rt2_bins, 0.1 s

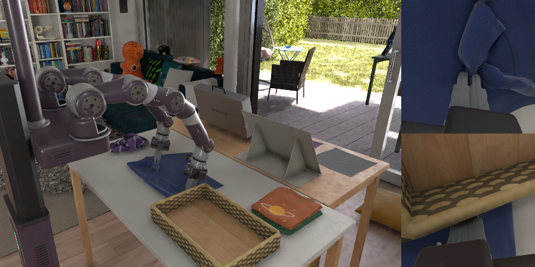R 443 -213 827, -39 2 -92, -92 -1 39, 2. L 491 130 825, -28 4 -96, -80 54 26, 4. Base. Camera -280 -1199 1602, 58 72 -38, 78 -63 0

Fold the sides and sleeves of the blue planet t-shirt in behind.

0 128 128 129 128 126 128 221 127 128 129 128 126 128 229 128 128 128
